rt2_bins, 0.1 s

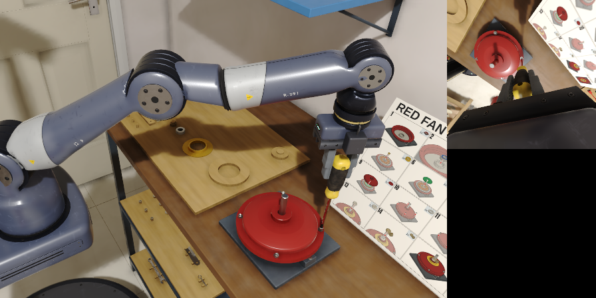R 572 -403 217, 0 0 -100, 87 -49 0, 31. Base. Camera 52 -738 715, 46 63 -62, 82 -57 3

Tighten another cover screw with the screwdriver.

0 128 128 128 128 128 82 205 128 128 128
